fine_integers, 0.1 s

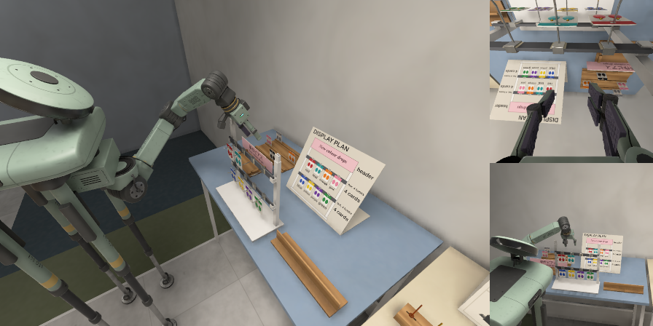R 750 -56 320, 51 4 -86, -17 98 -6, 58. Base. Camera 499 -782 747, 22 77 -60, 95 -32 -7
74969,-5617,32047,-2471,25901,-181,5817,0,0,0

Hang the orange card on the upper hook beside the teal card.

79681,-3370,29547,-2940,25946,-523,5818,-4,0,0
